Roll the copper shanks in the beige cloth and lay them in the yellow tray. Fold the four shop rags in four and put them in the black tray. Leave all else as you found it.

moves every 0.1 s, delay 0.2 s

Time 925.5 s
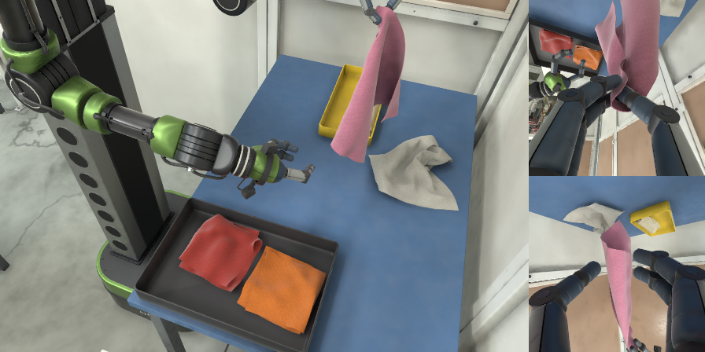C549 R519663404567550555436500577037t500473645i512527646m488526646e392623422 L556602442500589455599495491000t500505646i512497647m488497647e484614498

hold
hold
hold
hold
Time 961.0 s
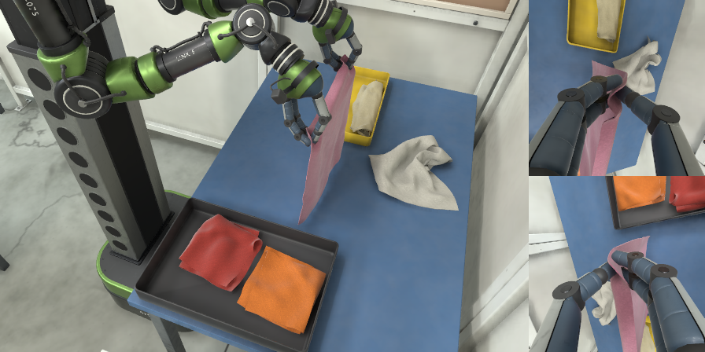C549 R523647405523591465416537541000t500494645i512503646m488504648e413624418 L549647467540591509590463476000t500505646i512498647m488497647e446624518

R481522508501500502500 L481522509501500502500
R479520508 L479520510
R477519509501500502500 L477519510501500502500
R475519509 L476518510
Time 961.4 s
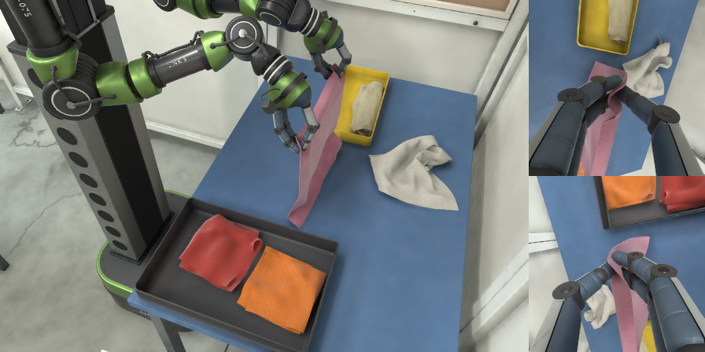C549 R518654407522591466416536541000t500494645i512503646m488504648e408624417 L544655470538592509590465476000t500505646i512498647m488497647e441624522

R475518510501500502500 L476518510500500502500
R475518509 L475517511500500502500
R475517510501500502500 L475517511
R474517510 L475517511501500502500
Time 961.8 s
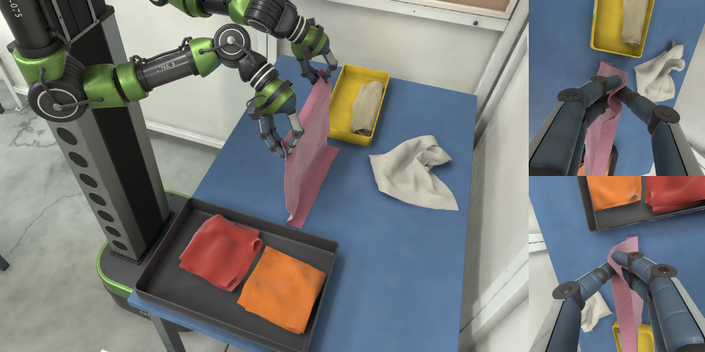C549 R511661410521592467415534541000t500494645i512503646m488504648e401624416 L537661473537592510591466476000t500505646i512498647m488497647e436623527

R474517510501500502500 L474517511501500502500
R474516510501501503500 L475516510501499502500
R473516510501501503500 L474516510501499503500
R473516510502500503500 L474515511501500503500
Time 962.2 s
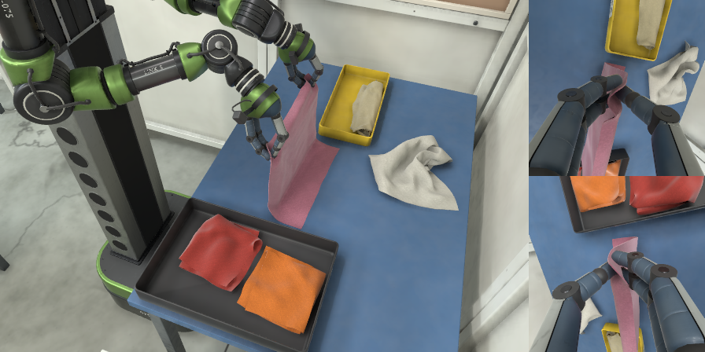C549 R503666414519593468415532541000t500494645i512503646m488504648e395624414 L529666476535593510592469475000t500505646i512498647m488497647e430622533

R473516510502500504500 L474515511501500504500
R474515510502500504500 L474515511501500504500
R473515510502500504500 L474515511501500504500
R473515510502500504500 L474514511501500504500
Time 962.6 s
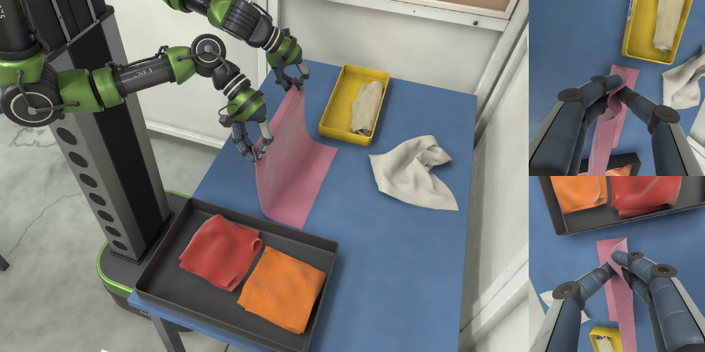C549 R494671417516594469414528542000t500494645i512503646m488504648e390623411 L520672480531594511593472475000t500505646i512498647m488497647e426620538

R473515510502500504500 L474514511501500504500
R473515510502500504500 L474514511501500504500
R473515511502500504500 L474514511501500504500
R473515511502500504500 L474514511501500504500
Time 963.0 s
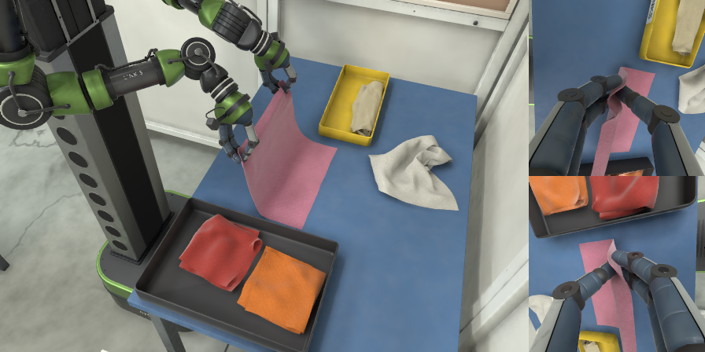C549 R486676421512595471413524542000t500494645i512503646m488504648e386622408 L512676483527595512594476475000t500505646i512498647m488497647e423618544

R474514510501500504500 L474514511501500504500
R477512509501500503500 L478512509
R482510506501501503500 L482510507501500503500
R488506504 L489506505
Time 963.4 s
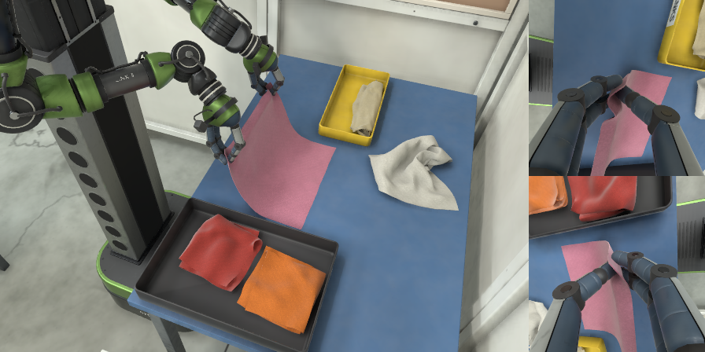C549 R478681424508596473412520542000t500494645i512503646m488504648e383621405 L504681487523596513595481474000t500505646i512498647m488497647e421616549

hold
hold
hold
hold
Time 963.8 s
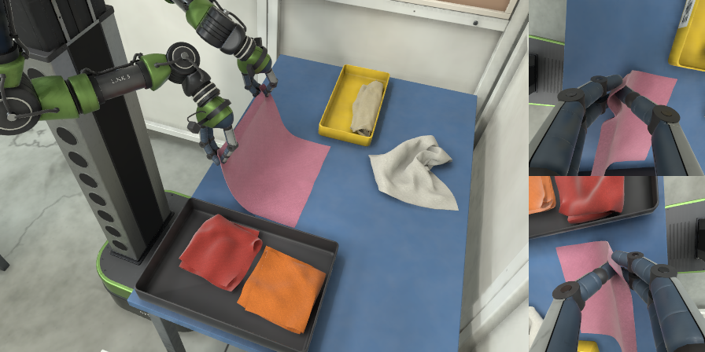C549 R474683426506596474412518543000t500494645i512503646m488504648e382621403 L500683488521597514595483474000t500505646i512498647m488497647e421614552

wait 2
R503501498501500502500 L504501498500500502500
R508503496502499503500 L509502496500500504500
R515504494504499506500 L516504493501500507500
R520505492505499507500 L522505491501500509500
R524506490506499508500 L526506489501501510500
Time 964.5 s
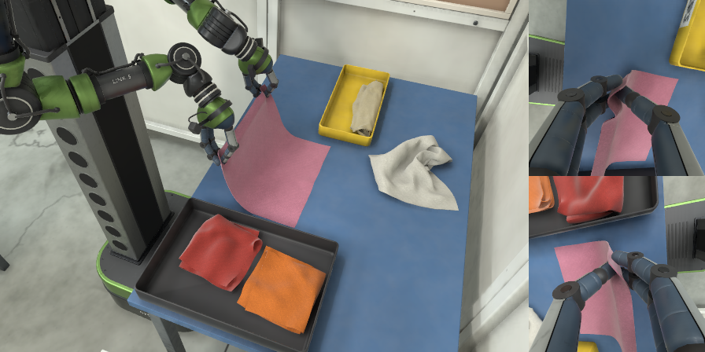C549 R475683425505597475411516543000t500494645i512503646m488504648e383621404 L501684488520597514595484474000t500505646i512498647m488497647e421615551

R525507489507499509500 L527506489501501510500
R525507489507499509500 L527507489501501511500
R525508489506499509500 L526507489501501511500
R524509490505499509500 L526508490502501511500
